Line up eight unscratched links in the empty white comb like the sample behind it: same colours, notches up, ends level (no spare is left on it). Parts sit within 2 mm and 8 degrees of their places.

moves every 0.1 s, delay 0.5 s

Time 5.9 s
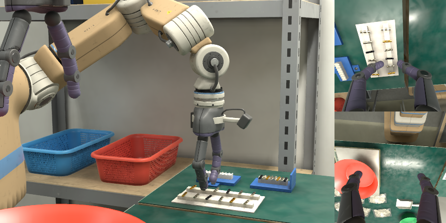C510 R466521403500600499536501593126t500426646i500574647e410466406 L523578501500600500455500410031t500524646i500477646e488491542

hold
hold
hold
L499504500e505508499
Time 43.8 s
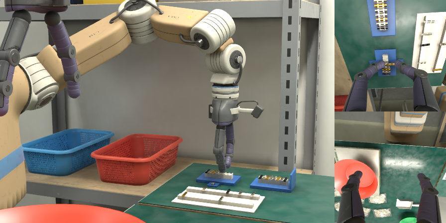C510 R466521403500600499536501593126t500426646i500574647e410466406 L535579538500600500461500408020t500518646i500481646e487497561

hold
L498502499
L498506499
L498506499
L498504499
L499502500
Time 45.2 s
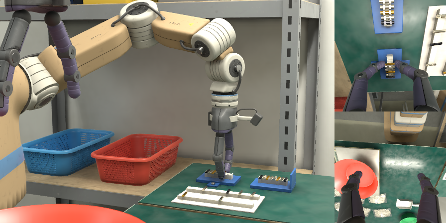C510 R466521403500600499536501593126t500426646i500574647e410466406 L535583539500600500461500408021t500518647i500481647e487500563

hold
hold
L498493499t500502500i500498500
L499487498
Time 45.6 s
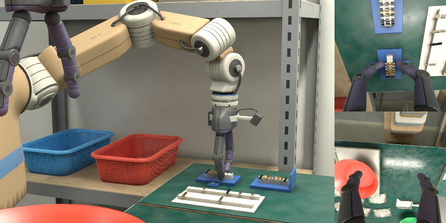C510 R466521403500600499536501593126t500426646i500574647e410466406 L535583539500600500461500408029t500523647i500477647e487500563

L502485488
L506486477
L510490467500501500500
L512495461500502500500
L512499458500502500500
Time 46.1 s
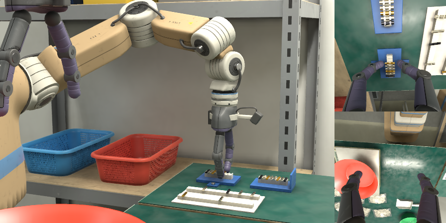C510 R466521403500600499536501593126t500426646i500574647e410466406 L535581539500600500461500408032t500525647i500476647e487498562

L512501458
L510502463500501500500
L509503469500502499500
L506505477
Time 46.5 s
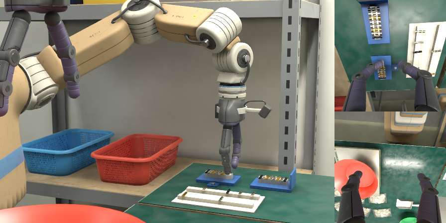C510 R466521403500600499536501593126t500426646i500574647e410466406 L540577526500600500460500408033t500525647i500475647e491497549

L503505486
L500503494
L499500498
hold
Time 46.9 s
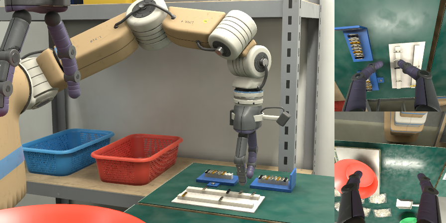C510 R466521403500600499536501593126t500426646i500574647e410466406 L545578512499600501458500409034t500525647i500475647e494499535

hold
hold
hold
hold
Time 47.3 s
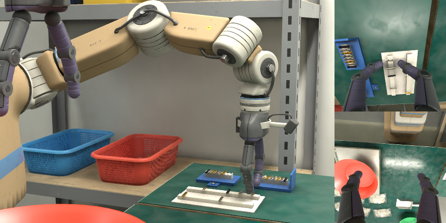C510 R466521403500600499536501593126t500426646i500574647e410466406 L547580506500600500458500409034t500525647i500475647e495502528

L497498501
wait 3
L498504499
L498509499
L498509499
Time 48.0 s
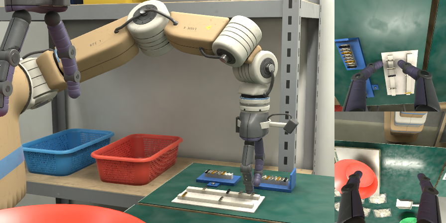C510 R466521403500600499536501593126t500426646i500574647e410466406 L547580507500600500458500409034t500525647i500475647e495502528

L499506500500499500500t500494500i500506500
L499503500
L498501500t500494500i500506500
L498500500t500497499i500503499
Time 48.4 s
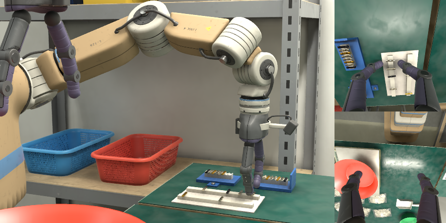C510 R466521403500600499536501593126t500426646i500574647e410466406 L547582506500600500458501409034t500525647i500475647e495502528

Lt500494498i500508497
hold
hold
L498493500
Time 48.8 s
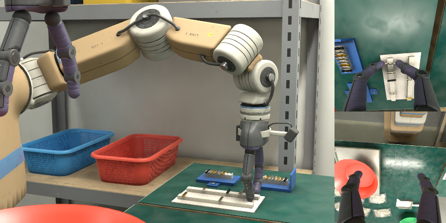C510 R466521403500600499536501593126t500426646i500574647e410466406 L547585506500600500458500409024t500520647i500480647e496504528

L497487502
L495483510
L492482520500499500500
L489486531
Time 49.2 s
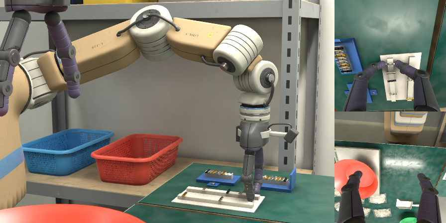C510 R466521403500600499536501593126t500426646i500574647e410466406 L547585506500600500458500409020t500518646i500482646e496505529

L486491538500499500500
L486495541
L486498542500499500500
L487501537500498501500
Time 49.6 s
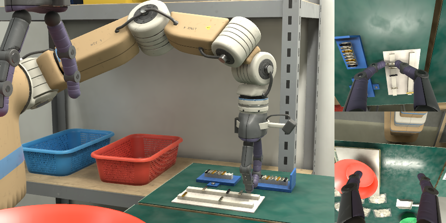C510 R466521403500600500536501593126t500426646i500574647e410466406 L546580509500600500459500409020t500518646i500482646e495502530

L489502532
L492503522
L494504513
L496502506
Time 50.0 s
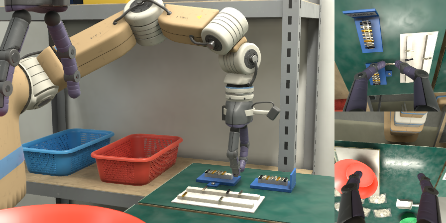C510 R466521403500600500536501593126t500426646i500574647e410466406 L540577528501600500460500408020t500518646i500482646e490497551

hold
hold
hold
hold
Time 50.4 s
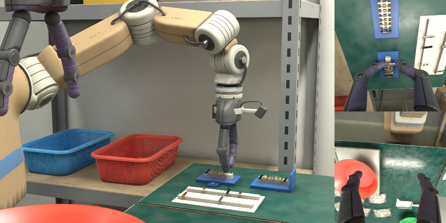C510 R466521403500600499536501593126t500426646i500574647e410466406 L537579537500600499461499408020t500518646i500482646e488498559

hold
hold
L499499499
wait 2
L499498500
hold
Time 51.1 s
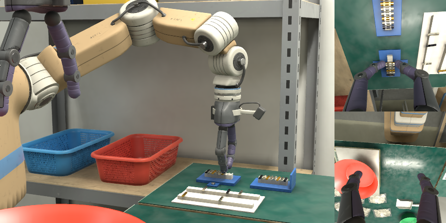C510 R466521403500600499536501593126t500426646i500574647e410466406 L537580538500600500461500408020t500518646i500482646e488498560

hold
L499502499
L499506499
L499507499
L498504500
L498501500
Lt500496499i500505499
L499499499t500499500i500502500
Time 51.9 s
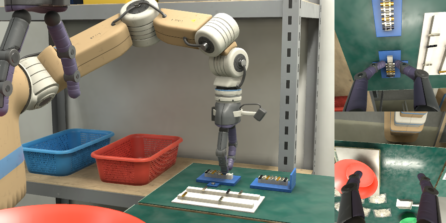C510 R466521403500600499536501593126t500426646i500574647e410466406 L537581538500600500461499408020t500518646i500482646e488499560

Lt500501500i500499500
Lt500503500i500497500
Lt500503500
hold
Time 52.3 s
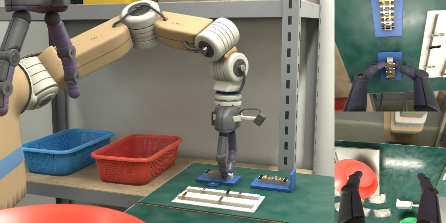C510 R466521403500600499536501593126t500426646i500574647e410466406 L537583538500600500461500408020t500518646i500482646e488500561

Lt500502500
Li500499500
hold
hold
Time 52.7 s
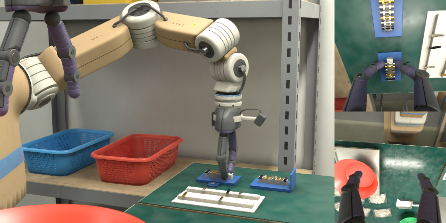C510 R466521403500600499536501593126t500426646i500574647e410466406 L537583538500600500461500408024t500520646i500480647e488500561

L498492500t500502500i500497500
L498486498
L497484486501498499500i500498500
L496486472501497499500e502490480
L495491462500497500500
L494497458499496500500
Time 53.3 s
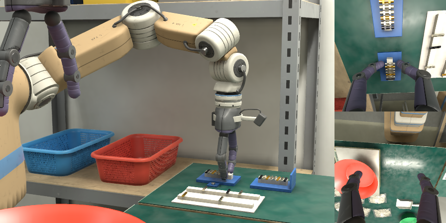C510 R466521403500600499536501593126t500426646i500574647e410466406 L537583538500600500461500408028t500523646i500478647e488500561

L494502459500496500500
L495504463500497500500
L496505472499497500500
L497505484
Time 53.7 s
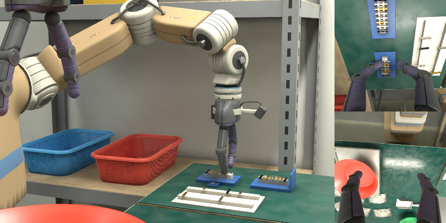C510 R466521403500600499536501593126t500426646i500574647e410466406 L536577531501600500464501407032t500525646i500476647e489496554

L498503493
L498500498500500500500
hold
hold
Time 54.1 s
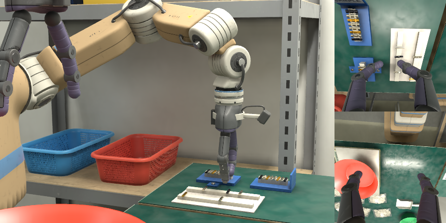C510 R466521403500600499536501593126t500426646i500574647e410466406 L535579514500600501469501405033t500525646i500476647e491497545

hold
L499504500
L499509499
L499509499
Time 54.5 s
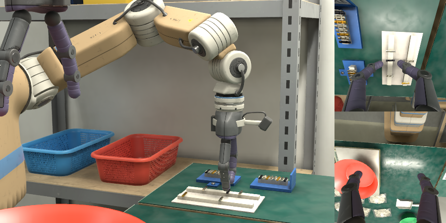C510 R466521403500600499536501593126t500426646i500574647e410466406 L535580511500600500470500405033t500525646i500476647e492498544

L499506500t500495500i500505500
L498503500
L498501500t500495500i500505500
Lt500495500i500505500
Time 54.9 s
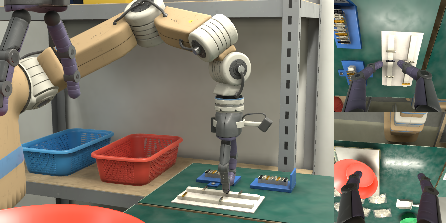C510 R466521403500600499536501593126t500426646i500574647e410466406 L535583511500600500470500405033t500525646i500476647e493499544

L499499500t500496499i500505499
Lt500495498i500507497
Lt500496498
Lt500495499i500508498
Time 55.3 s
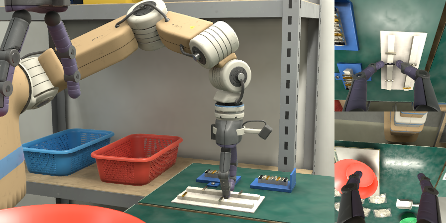C510 R466521403500600499536501593126t500426646i500574647e410466406 L535585511500600500470500405024t500520646i500480647e493500545

Lt500495499
L498497500
L498492500
L499486501
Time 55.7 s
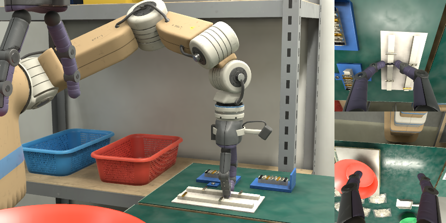C510 R466521403500600499536501593126t500426646i500574647e410466406 L535585511500600500470500405020t500518646i500482646e493500545

L501482511500501500500
L503482524500503500500
L504486535500504500500
L505493541500504500500
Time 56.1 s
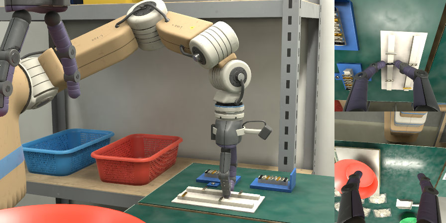C510 R466521403500600499536501593126t500426646i500574647e410466406 L535584511500600500470500405020t500518646i500482647e493500545

L505498541501503500500
L504501536501503500500
L503504525
L501505516501502500500
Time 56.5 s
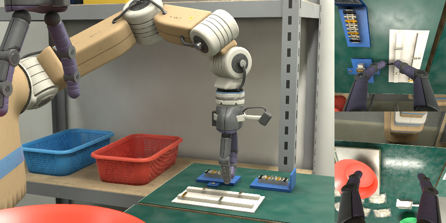C510 R466521403500600499536501593126t500426646i500574647e410466406 L536578520500600499466500406020t500518646i500482647e490497550

L500503507
hold
hold
hold
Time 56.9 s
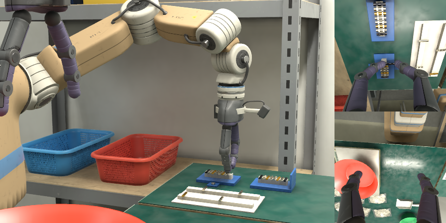C510 R466521403500600499536501593126t500426646i500574647e410466406 L538578535500600500463499407020t500518646i500482647e489497556

hold
L498502500
L498506499
L499507499
L499504499
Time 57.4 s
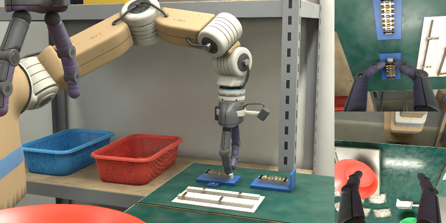C510 R466521403500600499536501593126t500426646i500574647e410466406 L539580538500600500461500408020t500518646i500482647e489498558

L498502500
L498500500t500496499i500506498
Lt500499500i500502500
Lt500501500i500499500
Lt500503500i500497500
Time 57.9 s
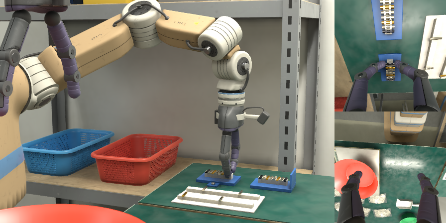C510 R466521403500600499536501593126t500426646i500574647e410466406 L539583538500600501461500408020t500518646i500482647e489500558

Lt500504500i500496500
hold
Li500498500
hold
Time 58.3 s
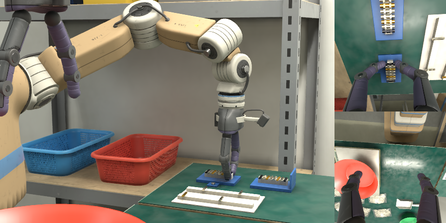C510 R466521403500600499536501593126t500426646i500574647e410466406 L539583538500600500461500408021t500519647i500481647e489500558

hold
hold
L499493499t500511499i500490499
L498487499t500517499i500484499
